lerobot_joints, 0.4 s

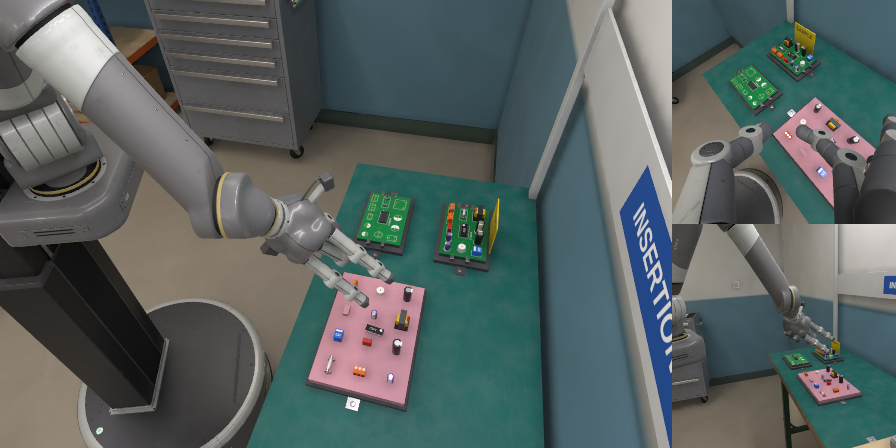R joints 57 27 24 126 58 37 -40, 563 -140 207, 56 38 -73, 44 -89 -12, 32, tips 0 -29 176, 30 124 157, 0 26 178, -30 124 157. Torso joints 814. Camera 539 -675 811, 2 69 -73, 100 -8 -4
{"j1.pos": 56.9, "j2.pos": 27.1, "j3.pos": 24.2, "j4.pos": 125.8, "j5.pos": 58.3, "j6.pos": 36.9, "j7.pos": -39.9, "grip.pos": 21, "thumb_x.pos": 0.0, "thumb_y.pos": -28.6, "thumb_z.pos": 176.0, "index_x.pos": 30.3, "index_y.pos": 124.1, "index_z.pos": 157.4, "middle_x.pos": 0.0, "middle_y.pos": 26.5, "middle_z.pos": 178.0, "ring_x.pos": -30.3, "ring_y.pos": 124.1, "ring_z.pos": 157.4, "t1.pos": 814.4}

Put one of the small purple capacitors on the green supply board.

{"j1.pos": 64.7, "j2.pos": 37.5, "j3.pos": 33.9, "j4.pos": 120.3, "j5.pos": 39.9, "j6.pos": 31.1, "j7.pos": -29.8, "grip.pos": 21, "thumb_x.pos": 0.0, "thumb_y.pos": -28.7, "thumb_z.pos": 176.1, "index_x.pos": 30.3, "index_y.pos": 124.4, "index_z.pos": 157.1, "middle_x.pos": 0.0, "middle_y.pos": 27.3, "middle_z.pos": 178.6, "ring_x.pos": -30.3, "ring_y.pos": 124.4, "ring_z.pos": 157.1, "t1.pos": 813.7}
